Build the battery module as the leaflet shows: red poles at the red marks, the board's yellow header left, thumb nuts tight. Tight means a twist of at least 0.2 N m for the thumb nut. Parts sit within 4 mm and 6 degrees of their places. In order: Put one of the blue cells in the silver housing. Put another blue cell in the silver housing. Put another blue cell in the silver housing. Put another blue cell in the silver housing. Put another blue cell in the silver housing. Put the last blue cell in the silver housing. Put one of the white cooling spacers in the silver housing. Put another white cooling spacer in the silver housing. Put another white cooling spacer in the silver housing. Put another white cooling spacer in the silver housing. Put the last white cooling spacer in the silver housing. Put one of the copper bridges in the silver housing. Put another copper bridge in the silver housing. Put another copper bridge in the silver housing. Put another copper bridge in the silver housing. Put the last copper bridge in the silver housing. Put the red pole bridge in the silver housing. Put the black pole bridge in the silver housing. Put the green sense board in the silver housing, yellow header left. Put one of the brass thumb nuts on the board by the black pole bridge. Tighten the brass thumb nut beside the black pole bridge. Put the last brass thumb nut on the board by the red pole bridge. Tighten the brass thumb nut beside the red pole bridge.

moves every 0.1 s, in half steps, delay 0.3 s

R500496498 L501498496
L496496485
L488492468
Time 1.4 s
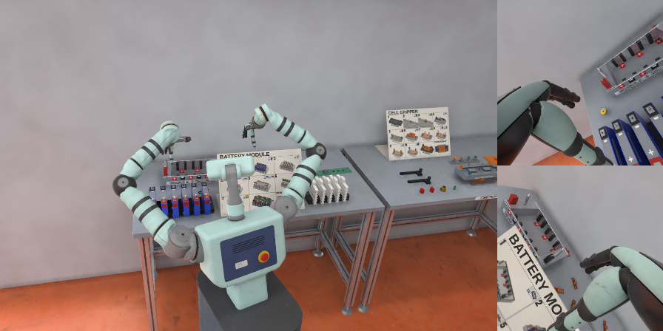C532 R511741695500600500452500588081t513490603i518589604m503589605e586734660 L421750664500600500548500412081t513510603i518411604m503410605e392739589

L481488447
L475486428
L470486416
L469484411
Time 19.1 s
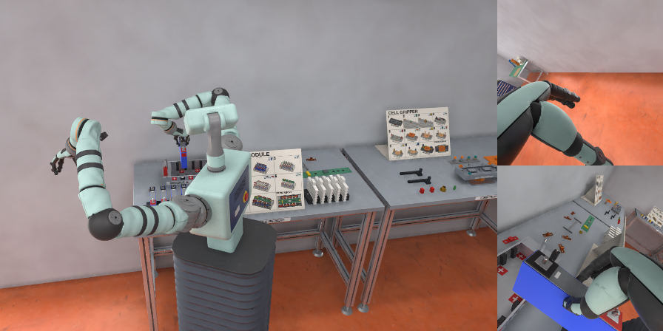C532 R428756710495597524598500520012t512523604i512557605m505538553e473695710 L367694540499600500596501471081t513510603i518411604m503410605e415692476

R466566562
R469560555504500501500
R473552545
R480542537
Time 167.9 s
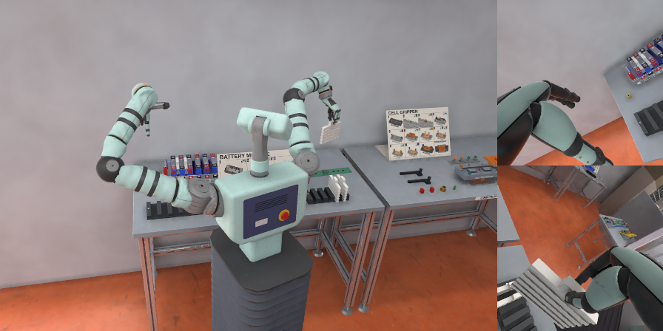C532 R609721720500600499566500425003t512530604i513552605m506538553e556677673 L407694624500600500549501413081t513510603i518411604m503410605e398692546

hold
hold
hold
B500500502
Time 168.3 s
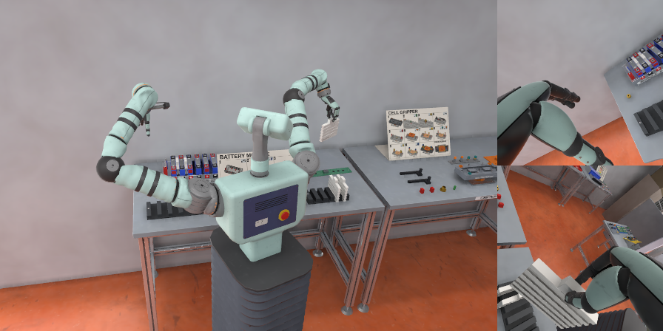C532 R609721721500600500568500426003t512530604i513552605m506538553e556677673 L408694624500600500549501413081t513510603i518411604m503410605e398692545

B501499509
B502498518
B503497527
B503497536
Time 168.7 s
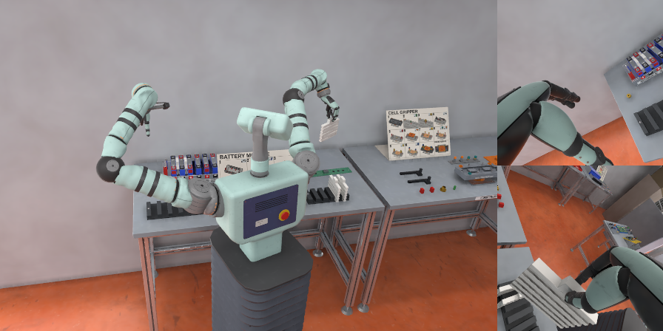C532 R607721722500600500568500427003t513530604i513552605m506538553e555677674 L407694623500600500550501414081t513510603i518411604m503410605e398692544

B504496545
B505495553
B506495560
B506495565
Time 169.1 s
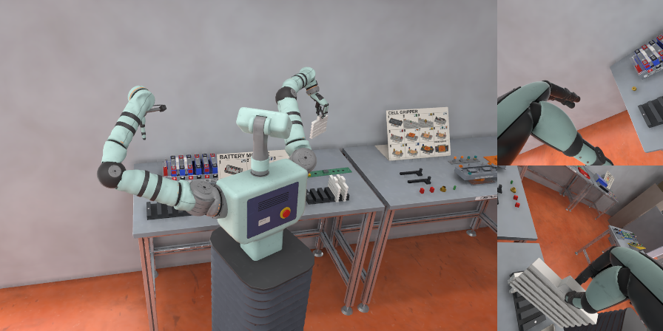C532 R591721733500600500576500435003t513530604i513552605m506538553e545677679 L403694612500600500560500420081t513510603i518411604m503410605e403692533

B507494570
B507493574
B507493578
B508493579
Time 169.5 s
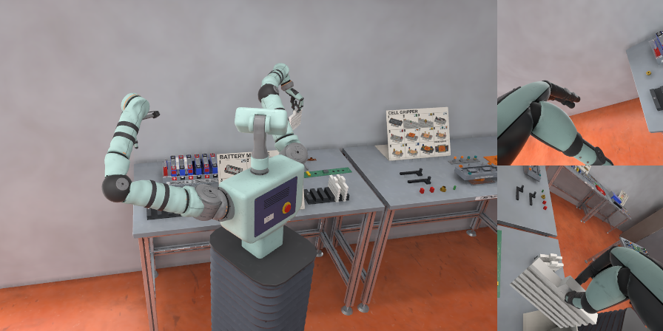C532 R559721747500600500587500451003t513530604i513552605m506538553e524677685 L398694591500600500574501433081t513510603i518411604m503410605e414692514

B508493579
B508493578
B508493575
B507494572
